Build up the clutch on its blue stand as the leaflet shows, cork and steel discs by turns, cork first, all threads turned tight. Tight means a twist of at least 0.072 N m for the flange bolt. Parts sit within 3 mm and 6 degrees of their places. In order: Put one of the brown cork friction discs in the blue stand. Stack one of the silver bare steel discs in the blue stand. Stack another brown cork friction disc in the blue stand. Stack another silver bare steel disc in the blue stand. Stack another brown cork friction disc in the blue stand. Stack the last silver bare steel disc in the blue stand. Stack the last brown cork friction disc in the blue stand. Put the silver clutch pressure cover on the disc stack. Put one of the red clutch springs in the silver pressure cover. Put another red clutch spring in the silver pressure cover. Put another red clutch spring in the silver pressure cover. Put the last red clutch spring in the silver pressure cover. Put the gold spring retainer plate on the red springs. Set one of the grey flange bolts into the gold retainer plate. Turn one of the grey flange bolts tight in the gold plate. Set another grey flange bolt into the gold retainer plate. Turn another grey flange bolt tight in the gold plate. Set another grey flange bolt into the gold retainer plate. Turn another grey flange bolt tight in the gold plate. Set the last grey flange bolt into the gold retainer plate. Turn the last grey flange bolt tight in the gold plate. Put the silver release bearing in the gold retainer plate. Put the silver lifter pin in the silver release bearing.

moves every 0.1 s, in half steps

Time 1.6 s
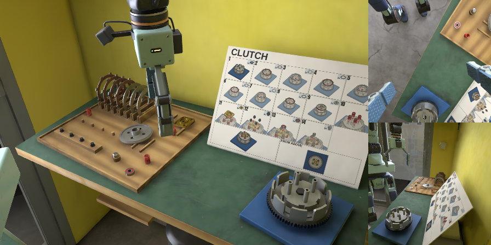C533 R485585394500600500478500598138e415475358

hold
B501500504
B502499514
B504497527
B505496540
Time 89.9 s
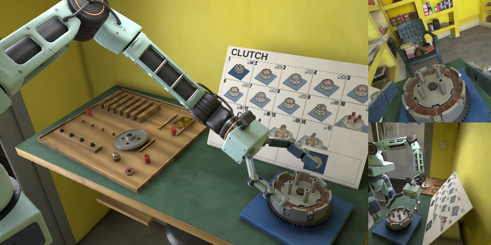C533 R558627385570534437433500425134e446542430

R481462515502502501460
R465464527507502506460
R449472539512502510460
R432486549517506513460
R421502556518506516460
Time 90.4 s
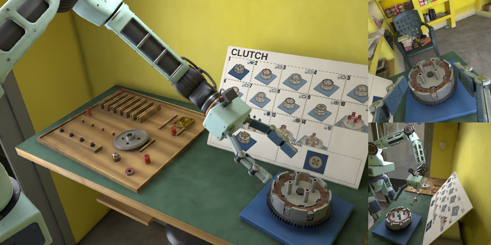C533 R545619395566546440432503427089e439526427

R416508559520506516460
R411510562522508519464
R413510562522508519500
R415510563524506519500
R413510562522506519500
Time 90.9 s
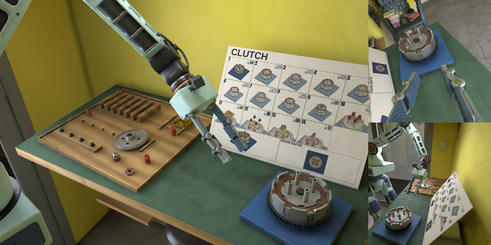C533 R521621412554567449428505431046e433510420

R411510562522508519500
R413510564524508519500
R416508561522506519500
R413510562522506519500
R413510564524506519500e489476482
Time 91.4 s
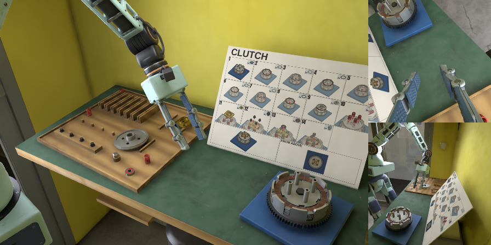C533 R497624429539584461423506437046e429501413

R413510564524506519500
R413510564524506519500
R413510562522506519500
R413508564521506521500
R413508562522506519500
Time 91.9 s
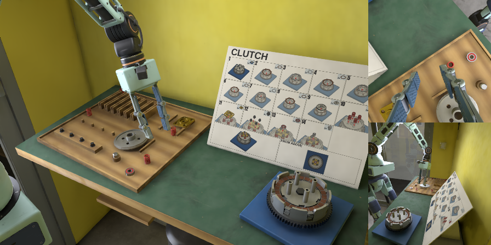C533 R473626446522595478419505442046e427496409

R415510565524506519500
R419516558520506518500
R428522554518506516500
R444528542514504510500
R461532528508502507500
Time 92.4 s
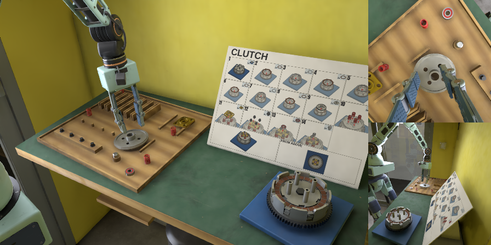C533 R453631460509599493416504446046e426496409

R474528517
R487520509
R497510503
R499504502
hold
hold
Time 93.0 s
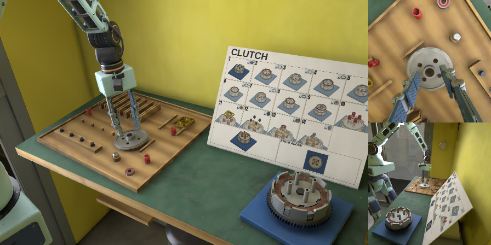C533 R451635462508599494416503446046e426499412

R500504500
R502508501
R501516502
R501520502
R500520500
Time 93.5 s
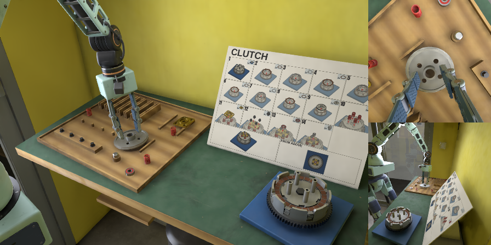C533 R451638462508600494416503446046e427501414

R500516500
R500512500
R500508500
hold
hold
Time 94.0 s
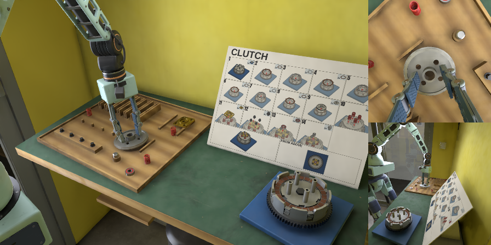C533 R451641462508600494416503446046e427502415

R500500500500500500477
hold
hold
hold
hold
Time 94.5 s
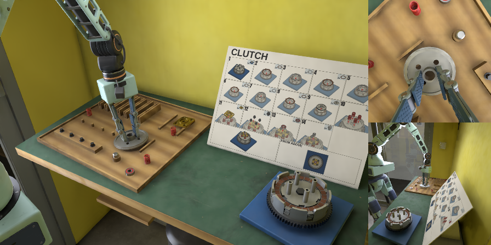C533 R451641462508600494416503446028e427502415

hold
R500500500500500500494
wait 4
R500490500
R502478501
R502460499
R506446495500502500500
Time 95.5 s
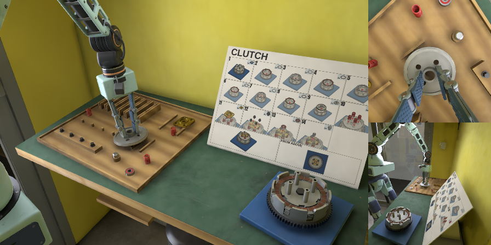C533 R451637462508600494416504446028e427500413

R518440487500508500500
R534444475500514500500e500470465
R553456461501520502500e509474463
R569466449501524502500
R579474442502526501500
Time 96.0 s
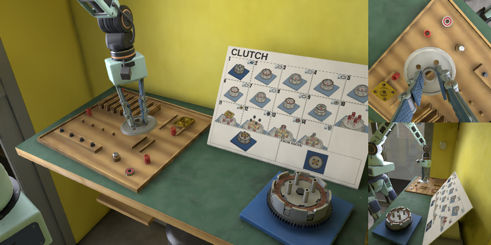C533 R463623454506600494409503459028e429492402

R582476441502530501500
R582476439500530500500
R582478441500530500500
R584476441502530501500
R582476439502530501500
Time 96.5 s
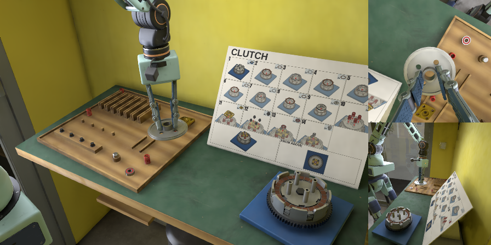C533 R485617437503600495401503487028e437489394

R584476439502528501500
R584476439502530501500
R582480439502530501500
R582484439500530500500
R584488439500530500500
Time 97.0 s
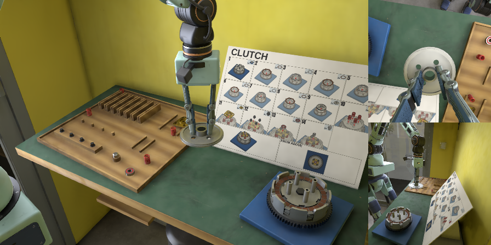C533 R508611421501600496401502515028e446490388

R587490438502530499500
R585496437502530499500
R582496439502528499500
R584498439502528499500
R585498437502530499500e547532489
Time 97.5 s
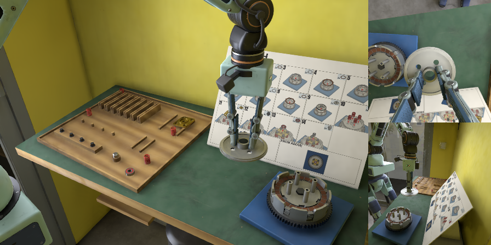C533 R532610404500600498409501542028e459496383

R582498439502530499500e549536489
R582498441502528499500
R576504445501524498500
R566512451501522496500
R550520465501516496500
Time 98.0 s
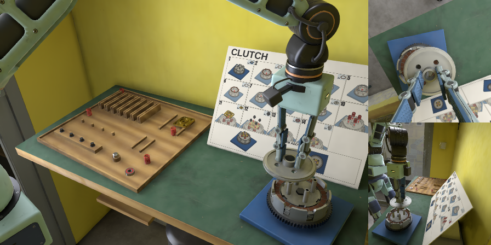C533 R553611388500600500423500563028e473507379

R534524477501508498500
R518522487
R508516494
R502506499
hold
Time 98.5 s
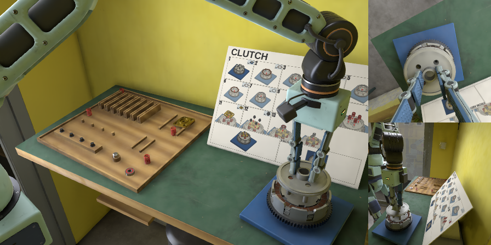C533 R558616385500600500425500566028e477512378

R500500500500502500500
hold
hold
R501500502
R503504505
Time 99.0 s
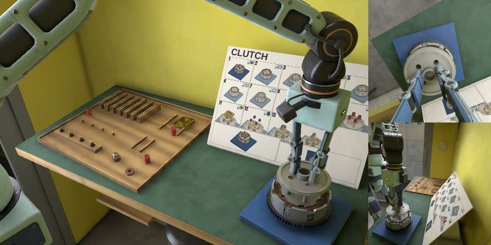C533 R559616385500600500426500567028e477513378

R501508504
R499510502
hold
hold
hold
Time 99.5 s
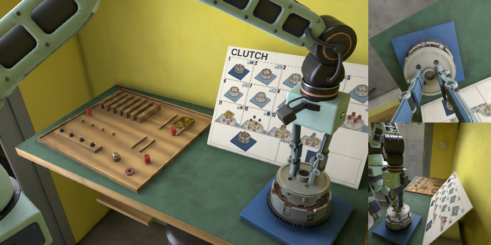C533 R559617385500600500426500567028e478513378

R501500498500498500500
hold
hold
R500500500
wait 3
R498500499
R498502499
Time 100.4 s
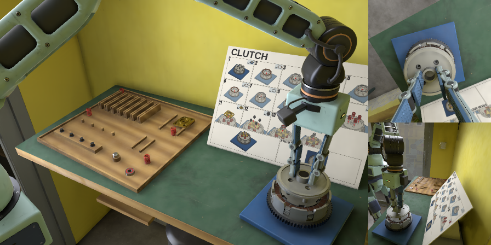C533 R559618385500600500425500566028e478514378

R499504502
R499508502
R500510500
R500510500
R500508500
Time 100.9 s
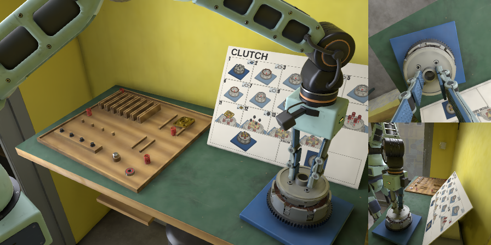C533 R559620385500600500425500566028e478514378

R500508500
R500510500
R500510500
R500510500
R500510500
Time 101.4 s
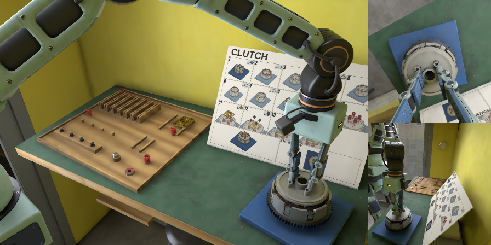C533 R559623385500600500425500566028e479516378

R501510498
R500510500
R500510500
R500508500
R500508500
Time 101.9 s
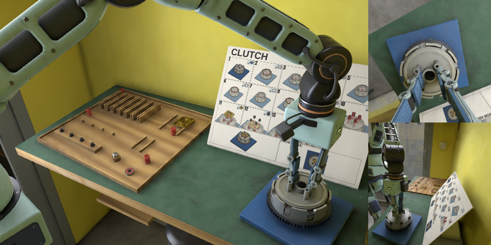C533 R559626385500600500425500566028e480517379

R500510500
R500508500
hold
hold
R500504500500500500510
